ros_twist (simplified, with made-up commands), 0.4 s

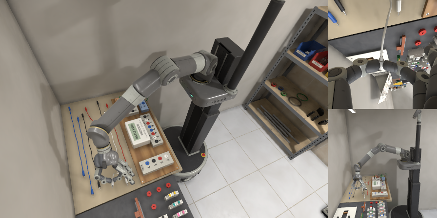R 714 348 1013, 0 57 -82, -97 21 15, 4, tips 0 -17 158, 30 94 177, 0 11 161, -30 95 176. Base. Camera 696 679 1952, -34 -55 -76, -91 40 11

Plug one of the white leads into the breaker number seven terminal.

twist: {linear: {x: 0.035, y: -0.051, z: -0.213}, angular: {x: -0.30, y: 0.07, z: -0.22}}
gripper: {position: 0.000}
thumb: {thumb_x: 0.000, thumb_y: 0.015, thumb_z: -0.012}
index: {index_x: 0.000, index_y: 0.000, index_z: 0.000}
middle: {middle_x: 0.000, middle_y: -0.023, middle_z: -0.022}
ring: {ring_x: 0.000, ring_y: 0.000, ring_z: 0.000}
cmd_vel: {linear: {x: 0.000, y: 0.000}, angular: {z: 0.000}}
